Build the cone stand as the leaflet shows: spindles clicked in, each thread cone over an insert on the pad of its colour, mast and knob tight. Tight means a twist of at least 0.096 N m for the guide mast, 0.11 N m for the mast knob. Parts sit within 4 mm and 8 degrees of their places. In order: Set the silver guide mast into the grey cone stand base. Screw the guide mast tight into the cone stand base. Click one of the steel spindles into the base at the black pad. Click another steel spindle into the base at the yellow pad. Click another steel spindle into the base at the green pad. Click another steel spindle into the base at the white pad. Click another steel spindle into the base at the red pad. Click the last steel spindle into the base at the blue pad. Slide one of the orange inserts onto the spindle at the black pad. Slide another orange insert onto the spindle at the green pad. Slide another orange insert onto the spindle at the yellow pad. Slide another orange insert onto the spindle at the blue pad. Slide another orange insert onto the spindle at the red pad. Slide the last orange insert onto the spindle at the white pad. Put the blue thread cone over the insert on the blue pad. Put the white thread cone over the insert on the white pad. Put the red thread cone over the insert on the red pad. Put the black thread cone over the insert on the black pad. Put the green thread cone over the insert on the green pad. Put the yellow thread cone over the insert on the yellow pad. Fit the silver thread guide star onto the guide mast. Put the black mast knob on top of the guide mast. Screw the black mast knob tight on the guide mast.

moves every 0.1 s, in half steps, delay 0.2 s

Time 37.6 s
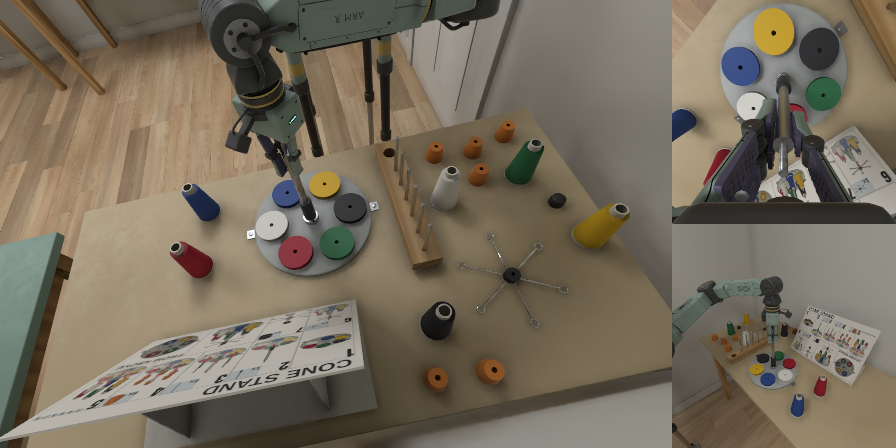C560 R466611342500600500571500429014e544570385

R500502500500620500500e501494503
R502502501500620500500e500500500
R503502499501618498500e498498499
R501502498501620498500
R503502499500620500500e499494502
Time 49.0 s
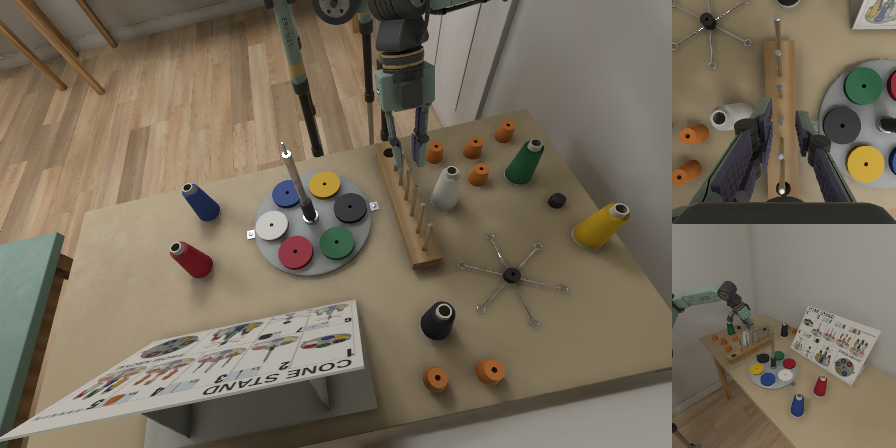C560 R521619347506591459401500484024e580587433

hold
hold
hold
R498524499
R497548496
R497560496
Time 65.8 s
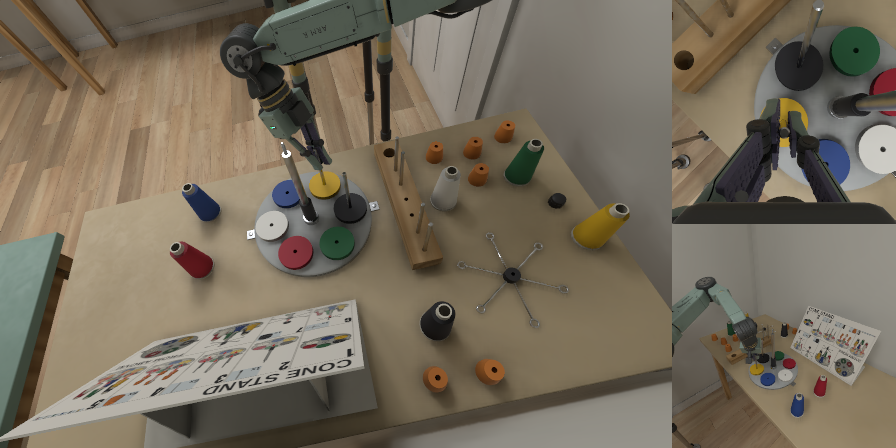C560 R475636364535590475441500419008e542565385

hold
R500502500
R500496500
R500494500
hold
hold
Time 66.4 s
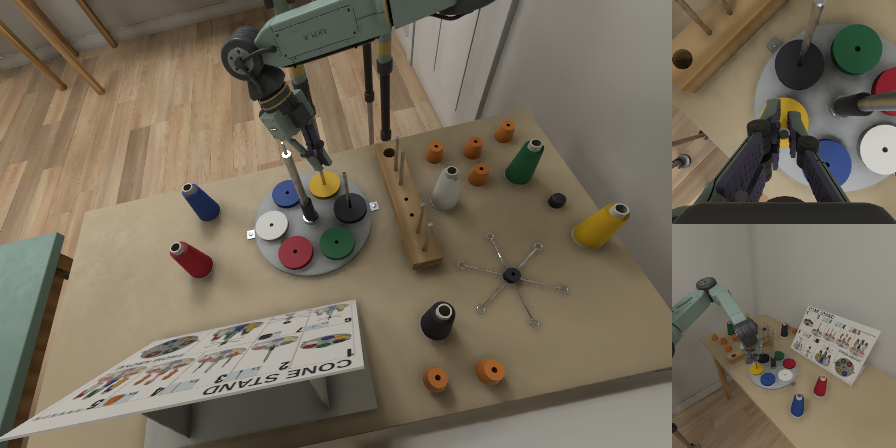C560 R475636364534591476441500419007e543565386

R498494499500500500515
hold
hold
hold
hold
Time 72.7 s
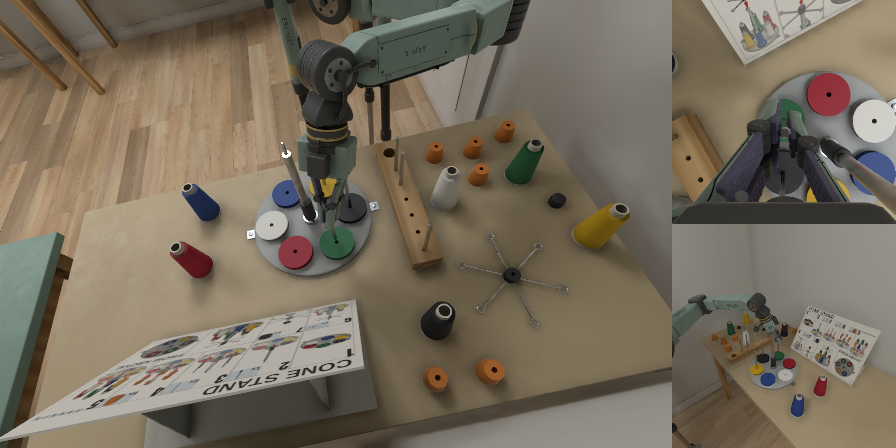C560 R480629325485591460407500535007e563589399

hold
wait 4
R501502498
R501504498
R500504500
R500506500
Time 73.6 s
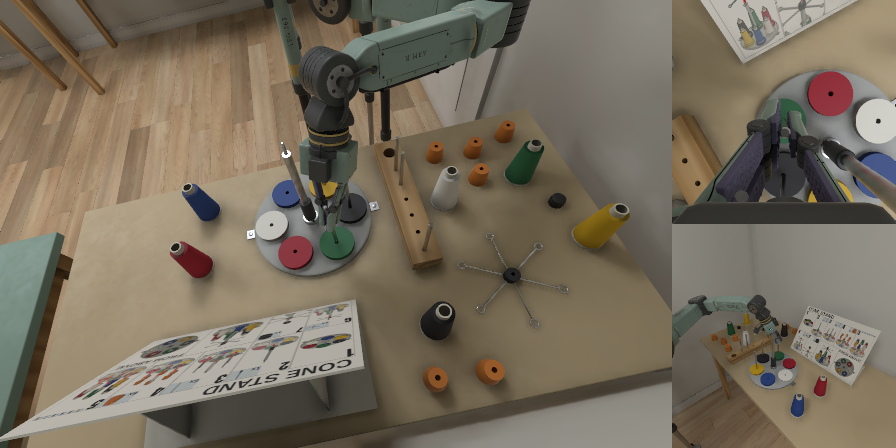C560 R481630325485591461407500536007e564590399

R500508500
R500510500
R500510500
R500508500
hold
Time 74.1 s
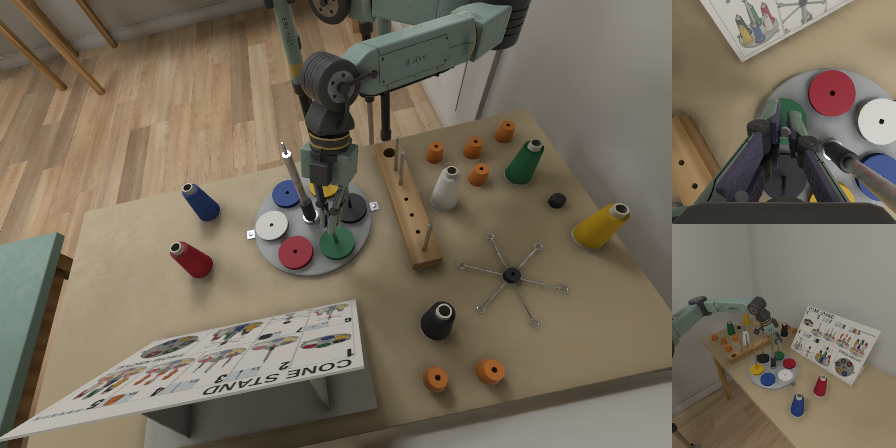C560 R481633325485591461407500536007e564591399

hold
hold
R499506502
R500514500
R500520500
R500520500
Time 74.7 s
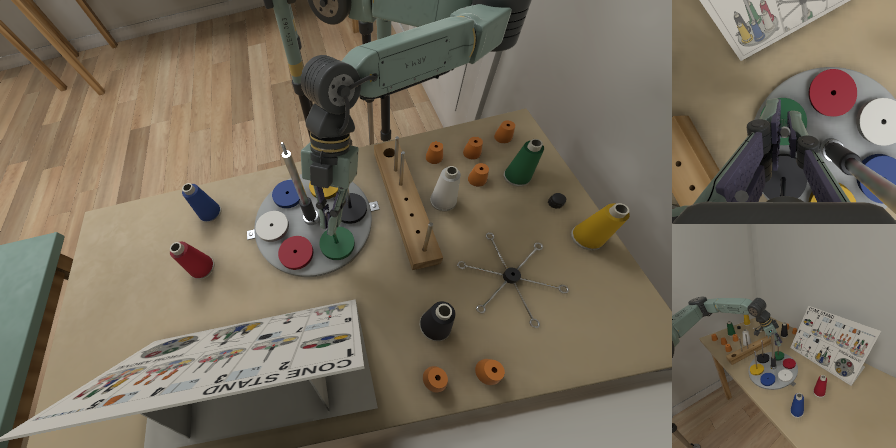C560 R480634325485591461407500536007e564592399

hold
R500518500502500501500
hold
hold
R497504501
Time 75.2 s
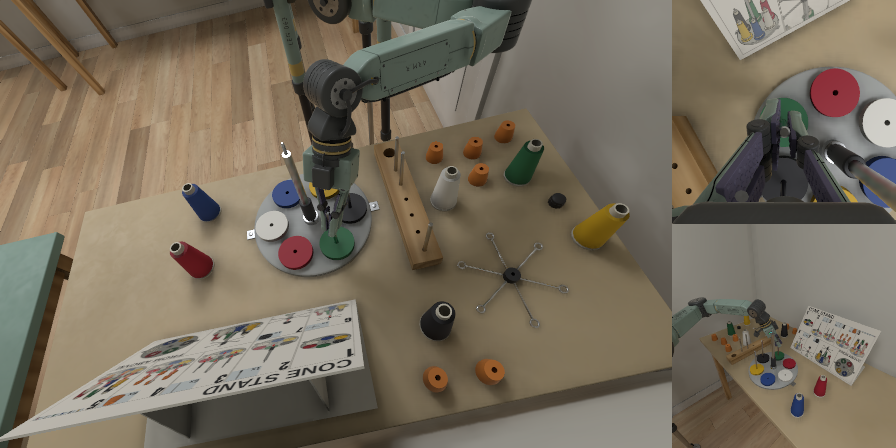C560 R481635325485590460406500535007e564593400

R497496501
R497494501
hold
hold
R497494501500500500515
hold
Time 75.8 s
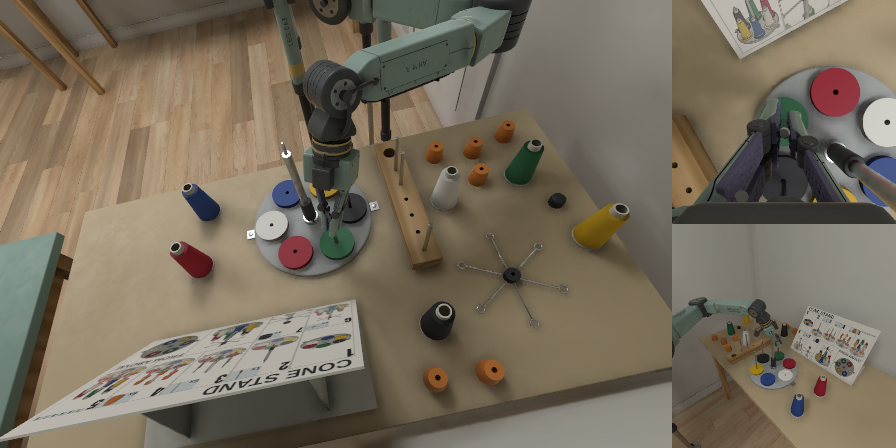C560 R481635325485591461406500535007e564592399

hold
hold
hold
hold
hold
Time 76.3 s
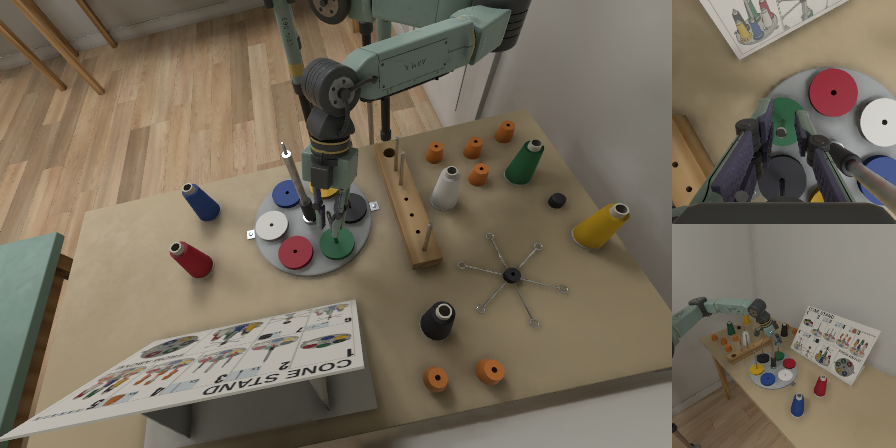C560 R480634325485591461406500535022e564592399

hold
R500488500
R500474500
R500460500
R503448499
R514430496500492500500e497468501
R531416493500484500500e501464507
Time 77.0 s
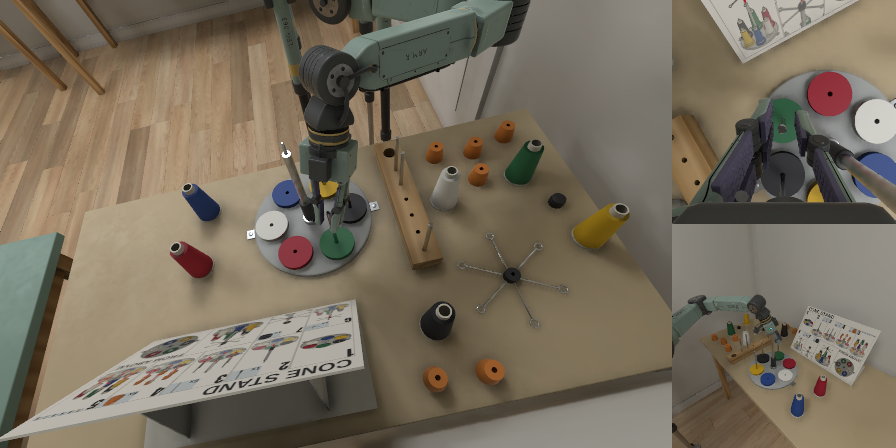C560 R481627325485591461406500535022e563588399

R563428488500474500500
R595452482500468500500
R616482477500464500500
R621504476500464500500
R622522474501462498500
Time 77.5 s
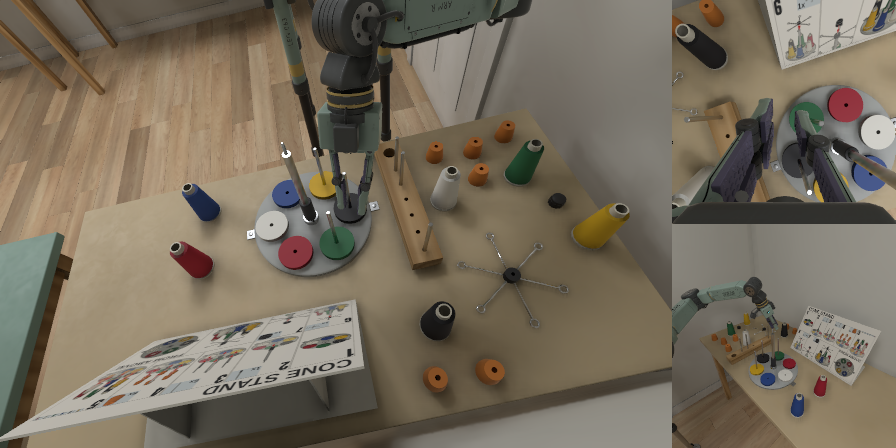C560 R499612321494591458401500513022e567581406

R609532474500466500500
R586532478500472500500
R560526484498480499500
R529514493499490497500
hold
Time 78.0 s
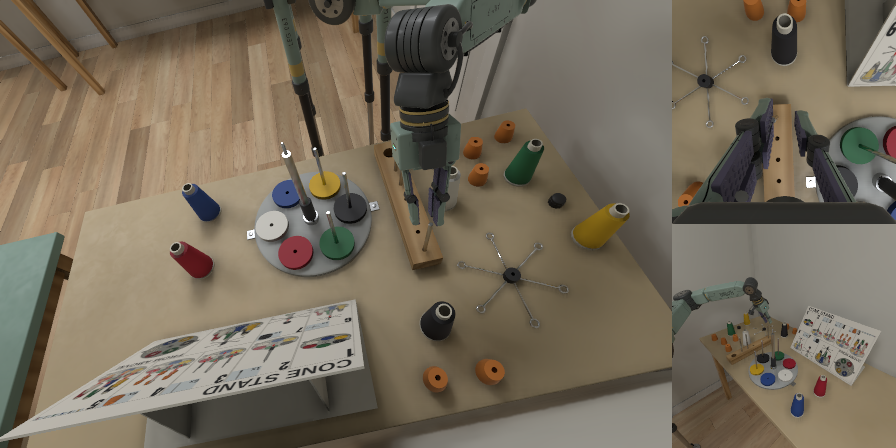C560 R525618315506591458401499485022e572583413

hold
hold
R498522499
R497546501e504532500
R497562501e504538500
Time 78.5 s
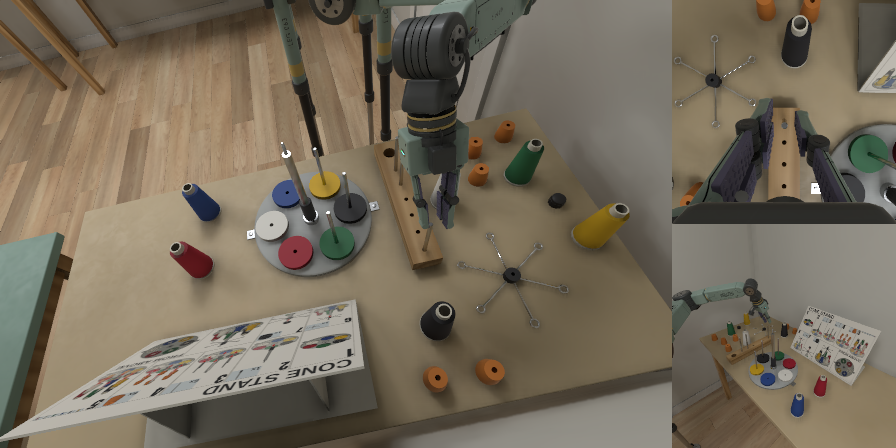C560 R526620315507591458401500484022e572584413

R500560500
R500552500
R500542500
R499524502
hold
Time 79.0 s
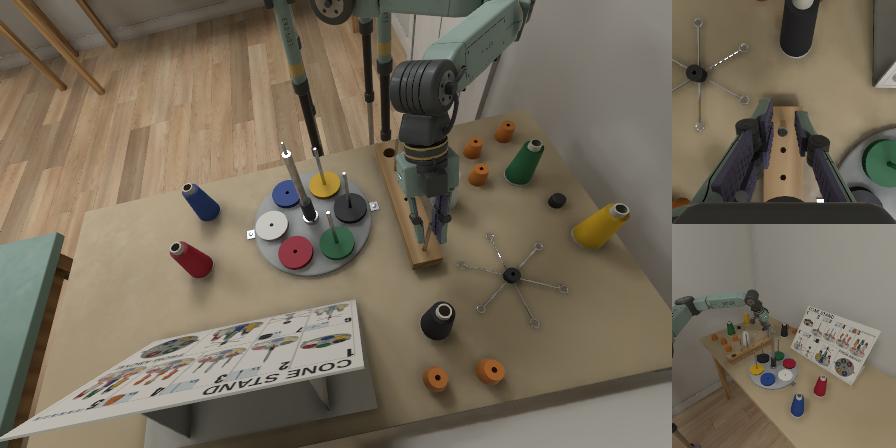C560 R525635315507591458401500484022e573592413

hold
R500500500500500500478
hold
hold
hold
hold
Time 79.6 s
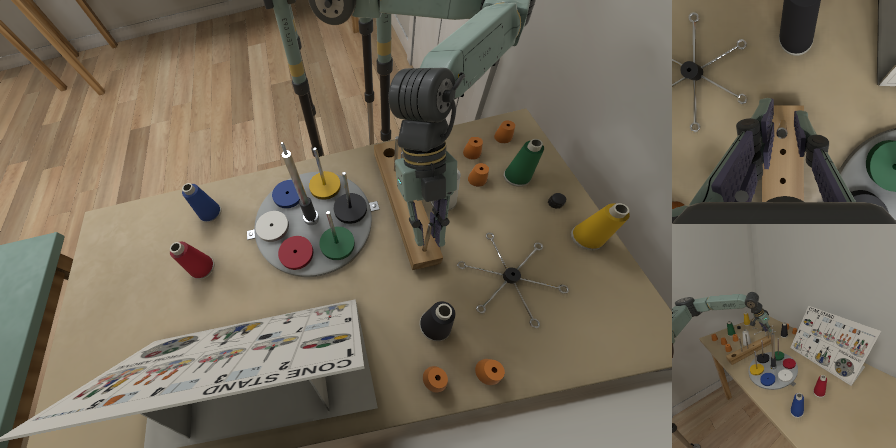C560 R525636315507591458401500484015e573592414

hold
hold
hold
hold
hold
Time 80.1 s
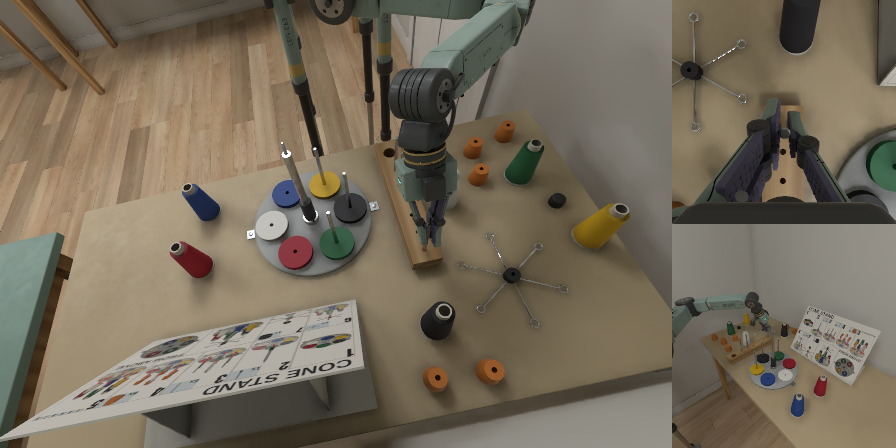C560 R525636315507591458401500484007e573592414

R500482500
R500464500
R500446500
R498434499500498500500
R479422498500492500500
R452418497500486500500
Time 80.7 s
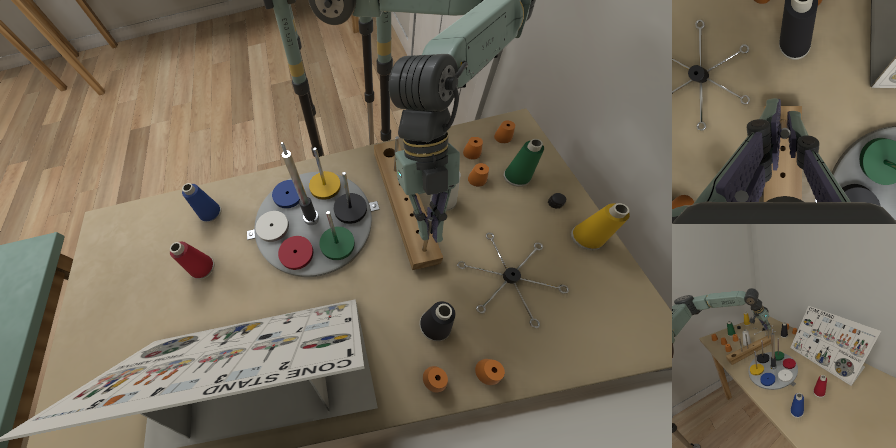C560 R525628315507591458401500484007e572587413

R416424497500476500500e451444438
R393442498500470500500
R374458499500466500500
R372472503500466500500
R371484509500464500500
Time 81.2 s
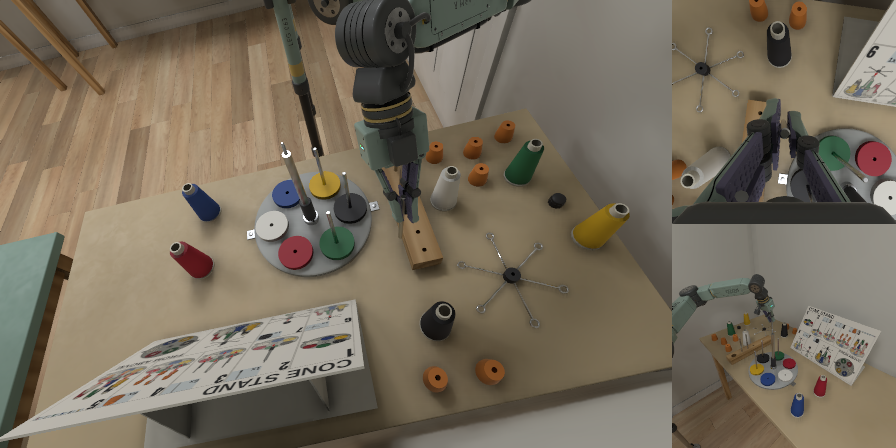C560 R506609315515591461406500465007e559572398

R369492517500464500500
R374504529500466500500e402482437
R378514542499468502500e405494444
R387524556499470502500
R393532566499472502500
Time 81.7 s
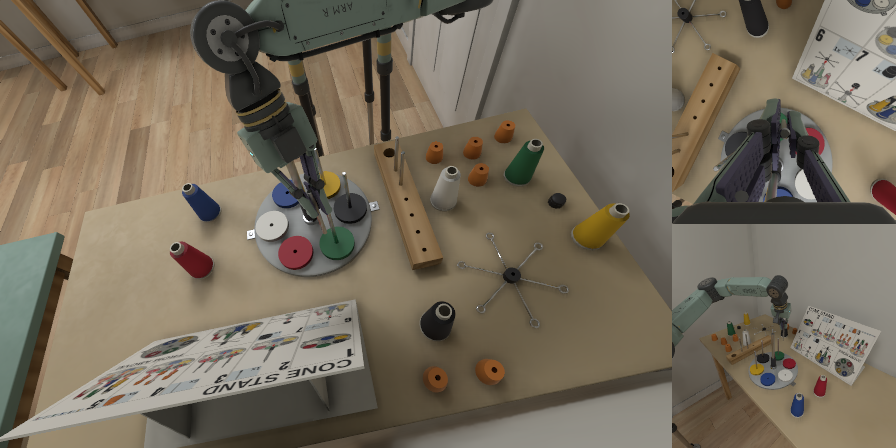C560 R472607319527591468422501437007e533565379

R403546569500474500500e421500470
R415560566500478500500e425490479
R439568552502484501500e447498486
R464570533501488503500e469518486
R486556513
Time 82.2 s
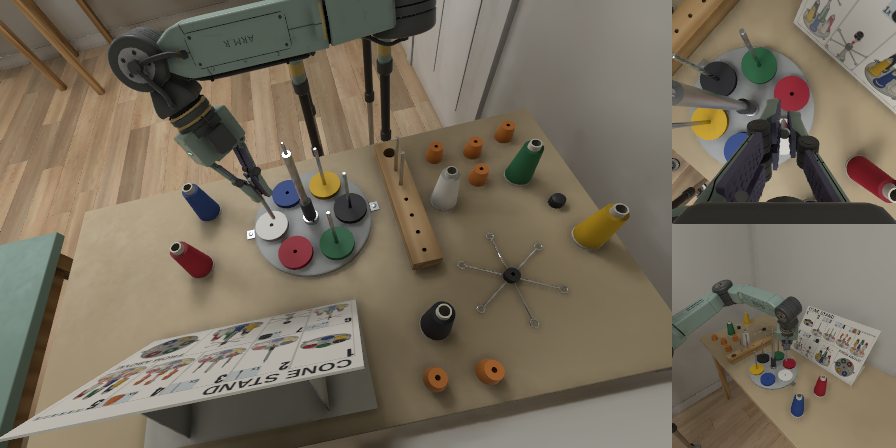C560 R446619336534590474439500421007e513564372

R495536504
R502516501
R502504501
hold
hold
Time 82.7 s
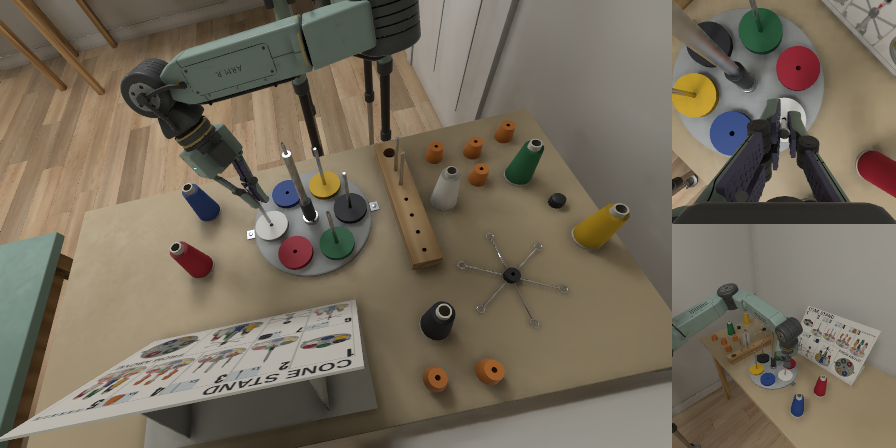C560 R444630339534591475442500419007e512568370

R499500497
R500502496
R502504496
R501506498
R500506500
R499508502
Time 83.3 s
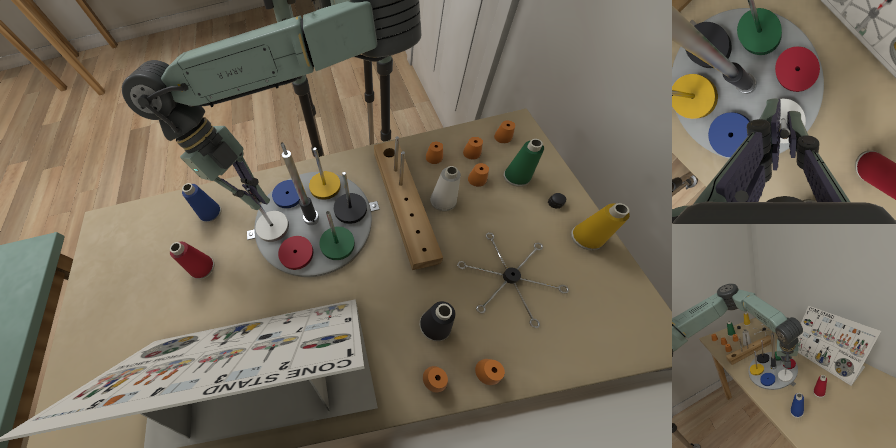C560 R444630339534591475442500419007e512568370

R500510500
R500512500
R500508500
hold
hold
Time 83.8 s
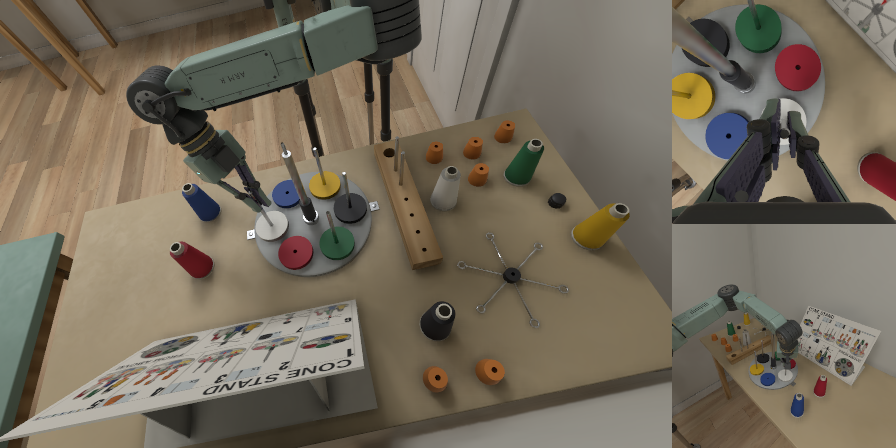C560 R444633339534591475442500419007e512569370

R500506500
R500514500
R500520500
R500520500
R500520500
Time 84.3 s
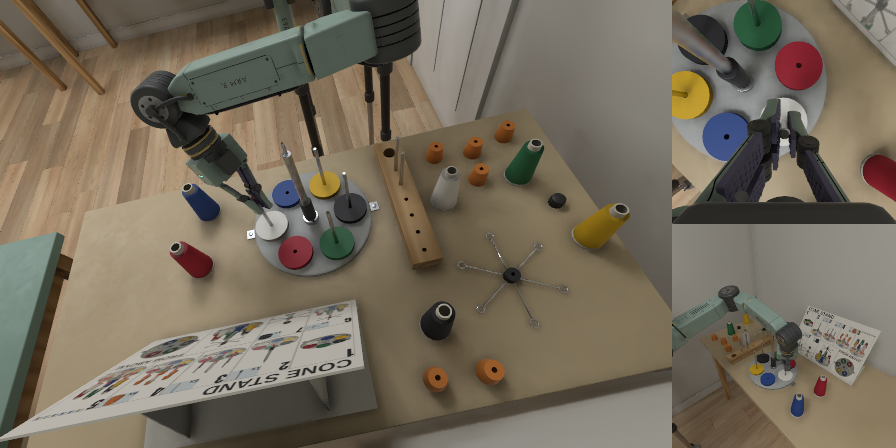C560 R444635339534591475442500419007e511570370

hold
hold
hold
R500504500
R500496500
R498494499
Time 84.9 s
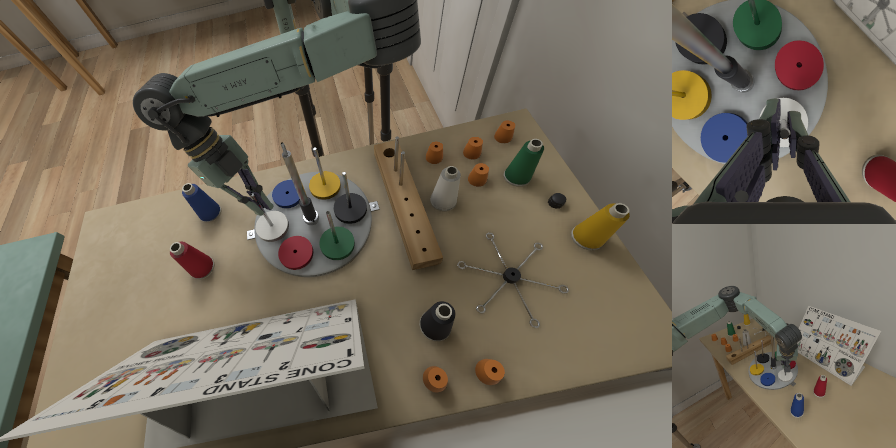C560 R444636339534590475442500419007e511571370

hold
R498494499500500500500
hold
R500494500500500500515
hold
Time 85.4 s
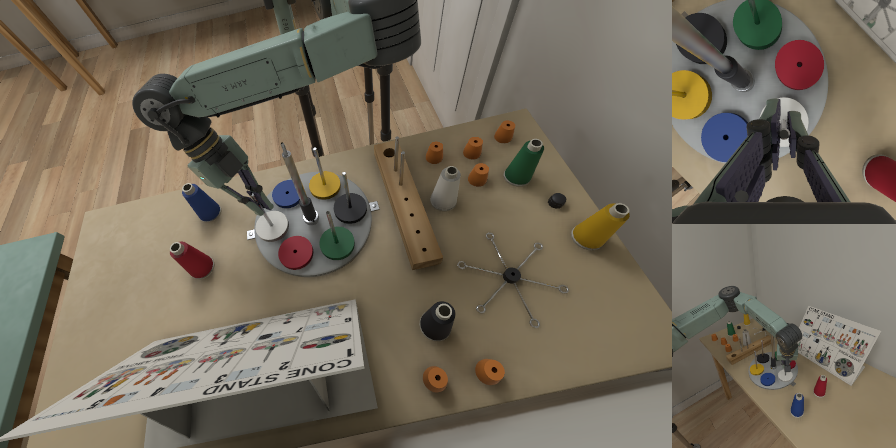C560 R444636339534591476442500419007e511570370

hold
hold
hold
hold
R500488500
R500474500
